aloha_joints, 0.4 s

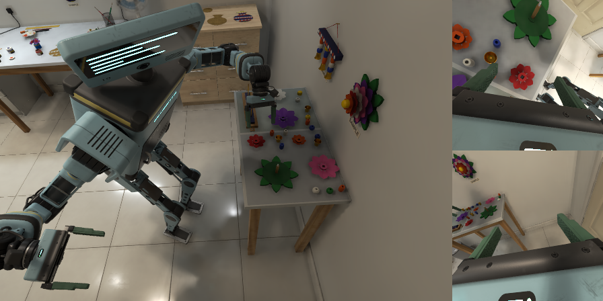R joints -19 21 95 132 -59 81 -33, 202 -501 259, 89 31 -34, 29 -95 -9, 110. L joints 76 61 -48 121 -94 73 2, 466 216 125, 20 -49 -85, -77 -62 17, 110. Torso joints 406. Base. Camera 606 -534 881, -24 58 -78, 94 33 -5
[1.324, 1.071, -0.832, 2.111, -1.646, 1.269, 0.042, 1.00, -0.340, 0.370, 1.666, 2.304, -1.027, 1.405, -0.578, 1.00, 0.406, 0.000, 0.000, 0.000]

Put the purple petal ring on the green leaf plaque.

[1.562, 1.139, -1.156, 2.061, -1.712, 1.143, 0.171, 1.00, -0.340, 0.370, 1.665, 2.304, -1.028, 1.405, -0.579, 1.00, 0.407, 0.000, 0.000, 0.000]
